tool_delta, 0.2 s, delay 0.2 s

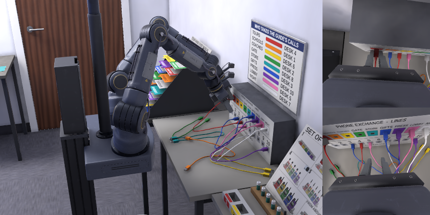R 293 749 1659, 49 86 11, 22 0 -97, 28. L 336 777 1865, 50 86 10, 22 -1 -98, 14. Base. Camera 938, -1 40 91, 100 3 0

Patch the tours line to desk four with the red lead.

R500500499 L501500500500501500514
